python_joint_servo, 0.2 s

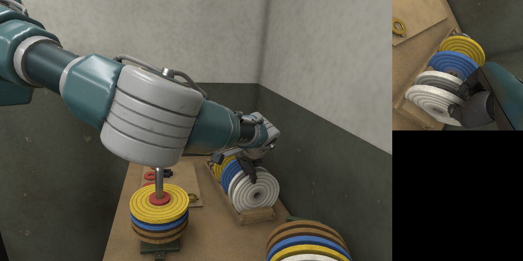R joints 66 60 -87 83 108 -34 -77, 601 -260 145, 37 -9 -92, 26 97 0, 0, tips 15 36 124, 16 58 125, 6 44 72, -10 40 64, -21 39 58. Torso joints 775. Base. Camera 135 -718 527, 48 80 -36, 86 -50 4
arm.servo_j([1.145, 1.051, -1.510, 1.456, 1.892, -0.598, -1.341])
arm.gripper.move(0.000)
arm.move_thumb(0.015, 0.036, 0.124)
arm.move_index(0.016, 0.058, 0.125)
arm.move_middle(0.006, 0.044, 0.072)
arm.move_ring(-0.010, 0.040, 0.064)
arm.move_little(-0.021, 0.039, 0.058)
torso.move(0.775)
base.move(0.000, 0.000, 0.000)

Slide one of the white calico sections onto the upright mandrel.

arm.servo_j([1.153, 1.057, -1.510, 1.467, 1.884, -0.604, -1.327])
arm.move_thumb(0.017, 0.060, 0.114)
arm.move_index(0.020, 0.034, 0.114)
arm.move_middle(0.006, 0.044, 0.069)
arm.move_ring(-0.010, 0.040, 0.061)
arm.move_little(-0.020, 0.040, 0.055)
